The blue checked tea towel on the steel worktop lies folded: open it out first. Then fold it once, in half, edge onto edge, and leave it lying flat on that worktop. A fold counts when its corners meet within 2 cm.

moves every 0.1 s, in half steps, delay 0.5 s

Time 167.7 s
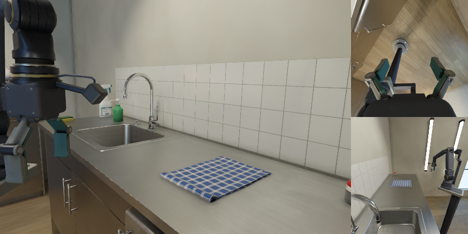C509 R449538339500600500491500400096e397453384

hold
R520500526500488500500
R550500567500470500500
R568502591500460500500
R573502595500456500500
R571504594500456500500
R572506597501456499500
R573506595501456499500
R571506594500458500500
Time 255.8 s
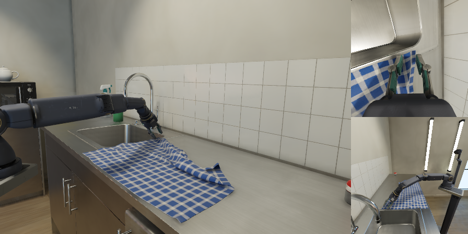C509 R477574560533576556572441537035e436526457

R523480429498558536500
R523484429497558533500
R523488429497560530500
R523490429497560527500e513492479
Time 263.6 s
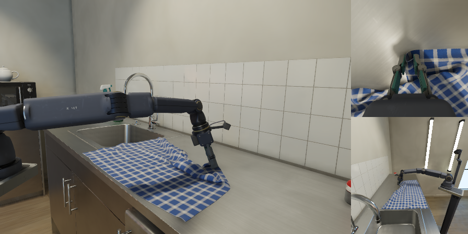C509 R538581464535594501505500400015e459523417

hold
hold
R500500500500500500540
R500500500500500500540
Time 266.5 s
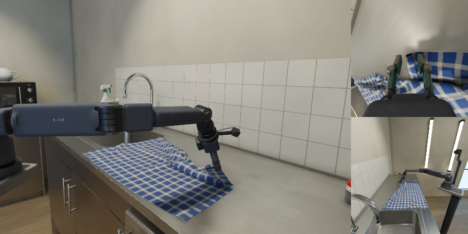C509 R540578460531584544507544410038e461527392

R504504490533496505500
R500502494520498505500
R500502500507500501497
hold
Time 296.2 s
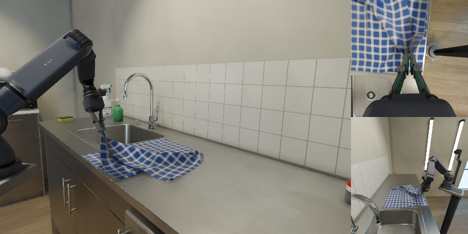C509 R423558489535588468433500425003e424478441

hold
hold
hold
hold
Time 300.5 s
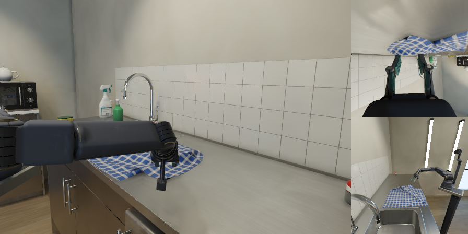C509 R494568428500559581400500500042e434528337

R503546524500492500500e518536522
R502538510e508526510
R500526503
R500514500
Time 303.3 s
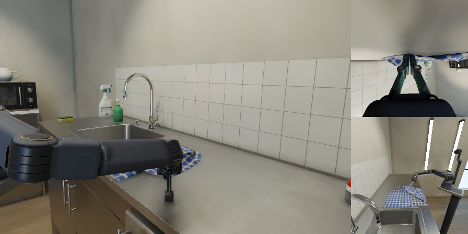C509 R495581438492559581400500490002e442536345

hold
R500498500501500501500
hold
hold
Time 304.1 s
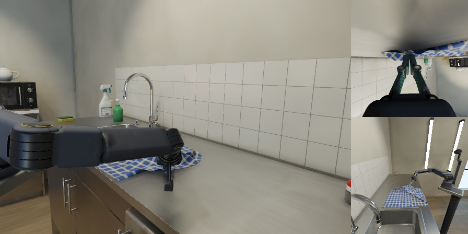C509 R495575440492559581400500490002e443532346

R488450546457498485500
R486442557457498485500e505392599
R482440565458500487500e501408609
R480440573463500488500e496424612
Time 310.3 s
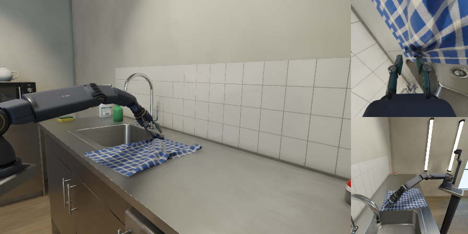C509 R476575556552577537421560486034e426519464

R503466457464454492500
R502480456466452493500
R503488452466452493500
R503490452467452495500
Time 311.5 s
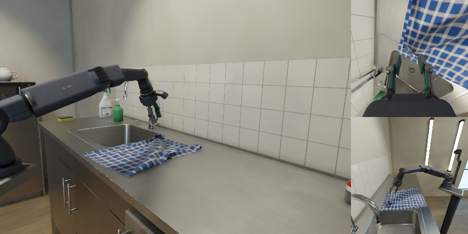C509 R477552539527591531463540416042e435505452

R502534518489452482500
R500536518488448481500
R500536518488450478500e502528510
R500534518488450478500
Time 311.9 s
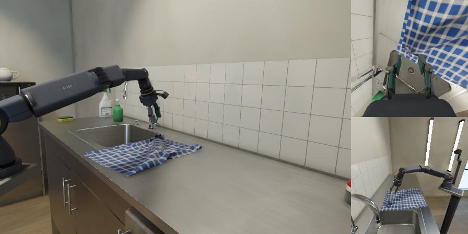C509 R477552539527591531464539415042e435505452

R501524514492464485500
R500510506
R501502501499498499500
hold
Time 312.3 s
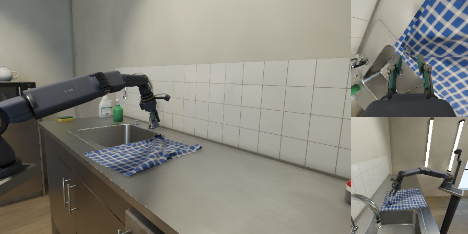C509 R478559543528590533502534406038e435509454

hold
R500502500503500500488
R501510499514496505500
R503516497526492513500
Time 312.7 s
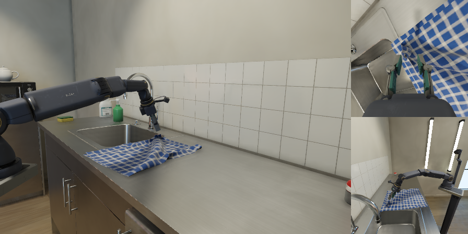C509 R478564545529589535524528407038e435514456

R503522497532492515500
R503526500530492514500
R504532504522494509500
R506538511513496506500
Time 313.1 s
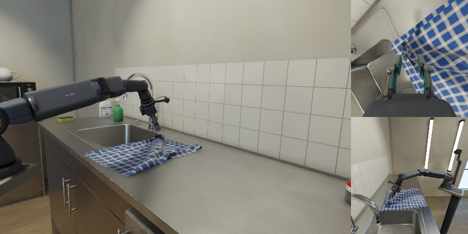C509 R478564545529589537525530408038e435514455

R505534518
R504522520
R502510510
R500502503
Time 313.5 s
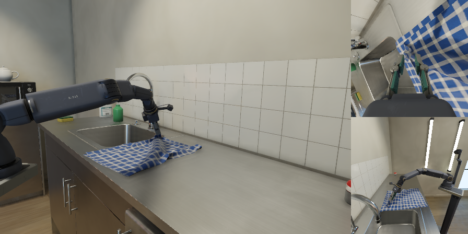C509 R479569545518581556526552418026e446515443

hold
R500500500501500499474
hold
hold
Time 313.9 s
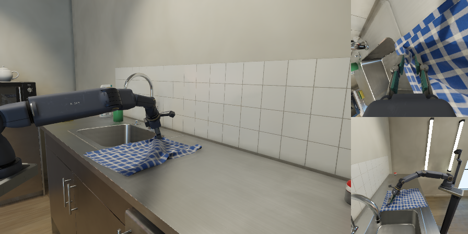C509 R480576548515579560526555421026e446521444

hold
hold
hold
hold
hold
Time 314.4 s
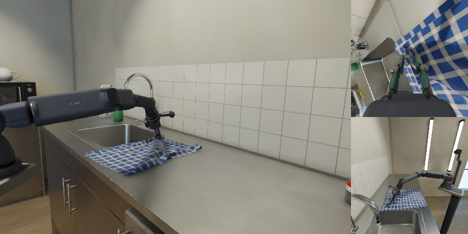C509 R480576549515578560526555421026e446522445

hold
hold
hold
hold
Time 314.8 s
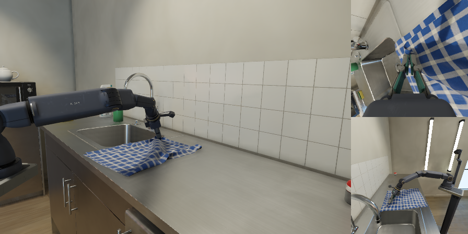C509 R480576549516578560526555421002e446521445

R498474496491496498500
R497446492486492495500
R497436494484496494500
R497436500487502494500e476472521
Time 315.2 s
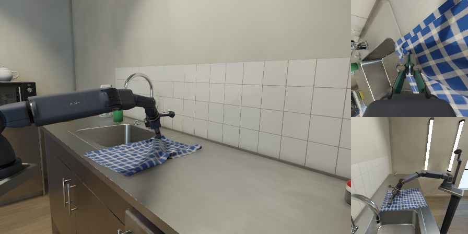C509 R480576549516578560526555421002e446521445

R492438506493508493500
R489442512497512492500
R489454515500514492500
R492468515503514494500
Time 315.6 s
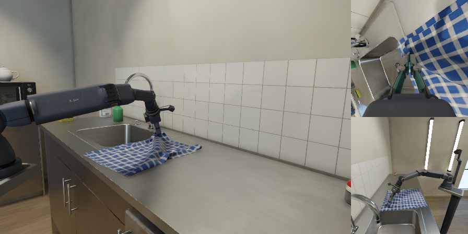C509 R479570548515581556530551419002e445518446

R495482509
hold
hold
hold
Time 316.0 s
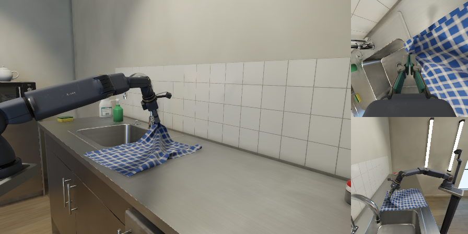C509 R478556549522584550528544415002e439511450

hold
hold
R501522517503506497500
R503542532508512494500
R503552535512514492500
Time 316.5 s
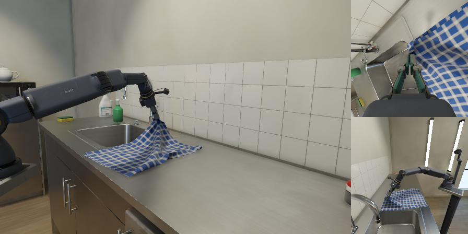C509 R477551551527582550524544413002e436509452

R500552533512512492500
R499554528512510492500
R499552526512510492500
R500550521512508495500e495534512
R498542517510506495500
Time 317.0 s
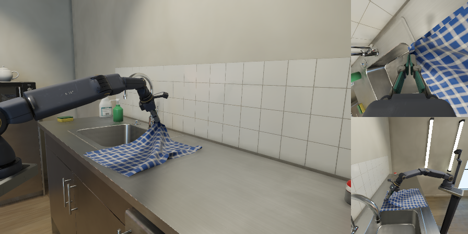C509 R477556554531581550521546414002e435512455

R499534510507504498500
R498526509504504498500
R499514504
R499504501501500499500
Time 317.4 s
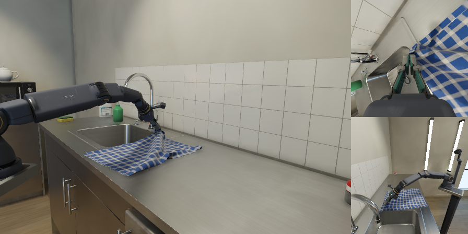C509 R477569561541573555516554417002e432518459

hold
hold
hold
hold
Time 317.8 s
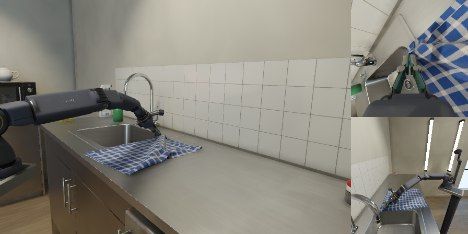C509 R477576564544569557515557419002e431523461

R500498500500500500525
hold
hold
hold
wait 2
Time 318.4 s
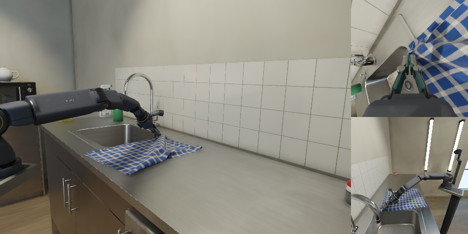C509 R477576564544569557515557420002e431523461

hold
hold
R500480503501500499515
R498440511503498497500
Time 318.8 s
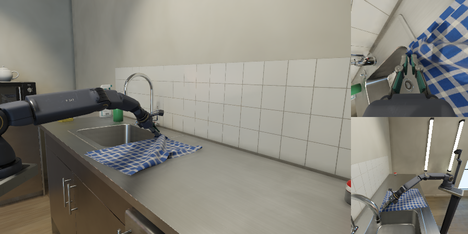C509 R477576564544569557515557420013e431523461

R497418500494490495500
R500422473478482494500
R514442445466476496500
R529462426460474496500
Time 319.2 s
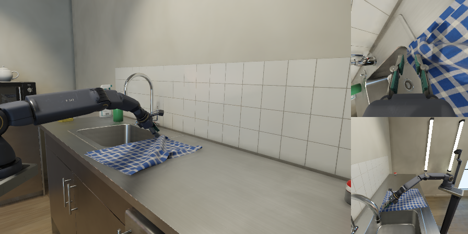C509 R477576564545569557515557420027e431523461

R542478414460474496500
R546486410463474496500e532488464
R546494410466472499500
R543500410466470499500
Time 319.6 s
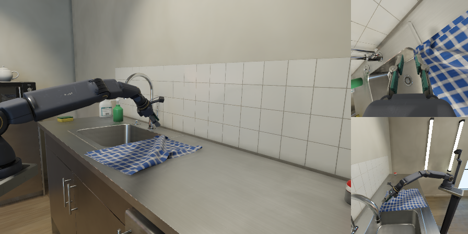C509 R477559561542572555525549416032e431515459

R543504410467470500500
R543508410470470500500
R540510417476472500500
R530512433484478499500
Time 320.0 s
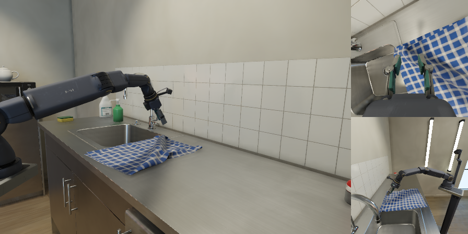C509 R486554542534585540544523413042e437509451

R520510456490486499500
R509504481496494499500
hold
hold
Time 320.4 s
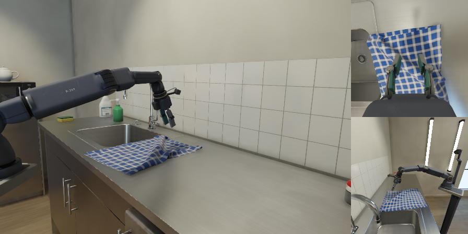C509 R495555522527592527563504423042e444507443

hold
R503504506492468490500
R506506511486434479500e504512501
R508506512483424474500e506514497
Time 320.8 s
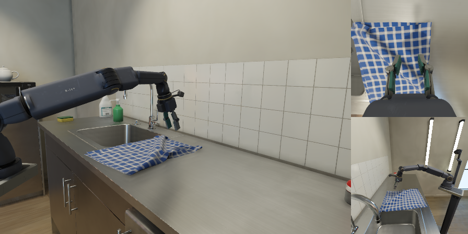C509 R499557515525594524570499429042e447506436

R508506512483426474500
R508508512483426474500
R508508512482424473500
R506508511480426471500
R505510512481428470500
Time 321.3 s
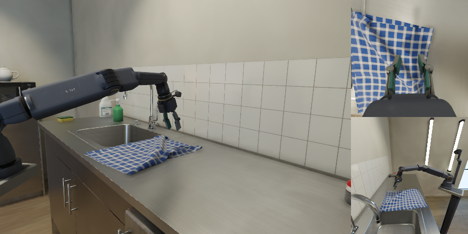C509 R499557516526593525585490448042e448507437

R508512512480428468500
R508512512477428469500e506516500
R508512512477428469500
R508514512477428469500
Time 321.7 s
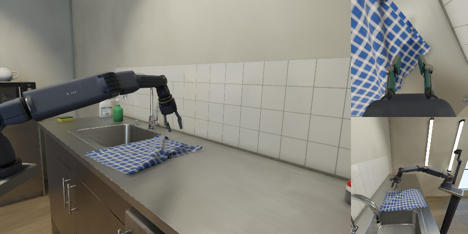C509 R501559518529591528595470498042e448509437

R506516511477428469500
R506516511477430466500
R508518512475430464500
R508520512475430464500
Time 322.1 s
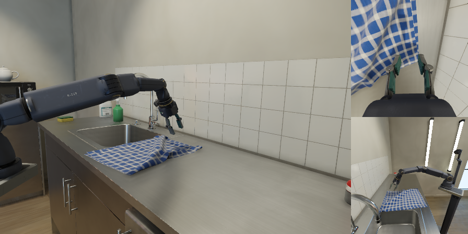C509 R502561521534588532566453558042e449512437

R508524512475432464500e506522500
R506526511474432463500e504524501
R508526512473434462500e502520504
R506528511473438465500
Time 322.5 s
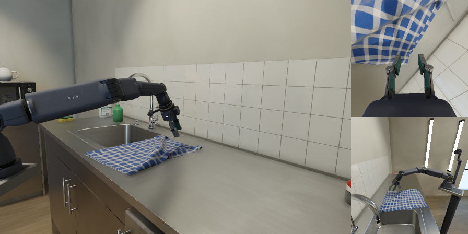C509 R504565524537586536513457589042e450514437

R502518507485462478500
R500506503495488493500
hold
hold
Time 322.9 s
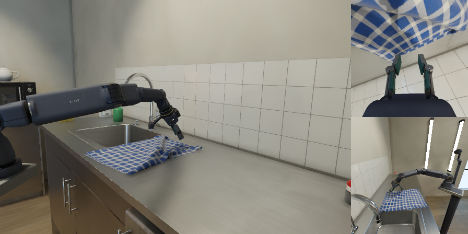C509 R506570527540583540455480587042e450518437

R504516504
R510532509
R512530508
R509522505
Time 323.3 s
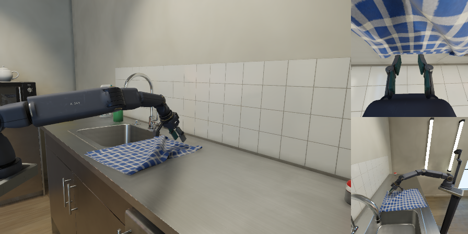C509 R506574528542581542430500571042e450520438

R503514503
R501510501
hold
hold
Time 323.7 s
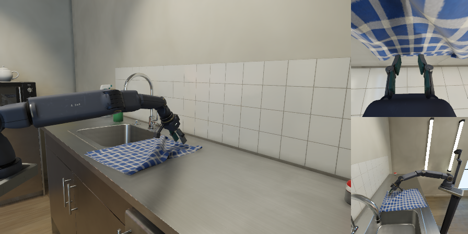C509 R508577529542581541430500571042e449523440

hold
hold
hold
hold
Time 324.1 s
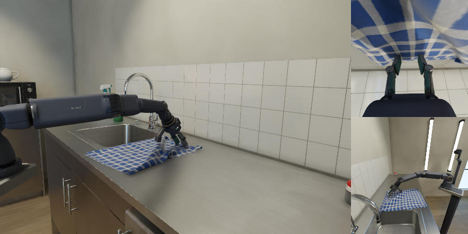C509 R509581530542581541430500571042e448526442

R500502500
hold
hold
hold
hold
hold
hold
R500502500
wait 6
R500504500
hold
hold
hold
hold
hold
R500502500500500500495
hold
hold
hold
hold
R500504500
hold
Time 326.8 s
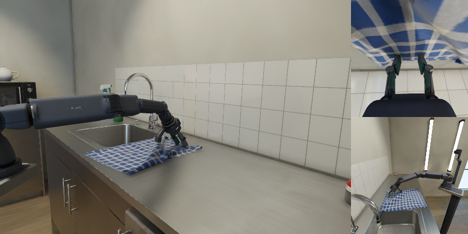C509 R509581530542581541430500571042e448526442

hold
R500504500500500500495
R501504499
hold
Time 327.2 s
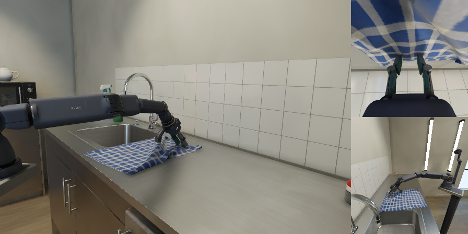C509 R509581530542581541430500571037e448526442

hold
R500504500500500503495
R501504499
hold
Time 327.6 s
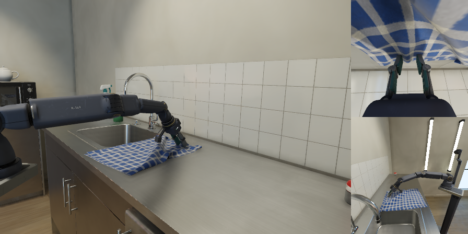C509 R509581530543581541430500571034e449526442

hold
R499504499500500500495
hold
R500504500
